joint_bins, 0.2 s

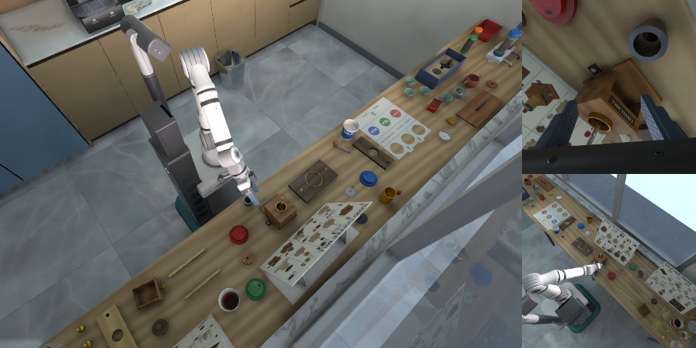R joints 106 -11 139 38 27 -105, 14 -389 115, 13 -56 -82, 55 73 -41, 72. Torso joints 301. Base. Camera -309 -801 1212, 32 38 -87, 77 -64 1

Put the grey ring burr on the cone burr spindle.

119 127 128 83 125 119 167 128 128 128 128
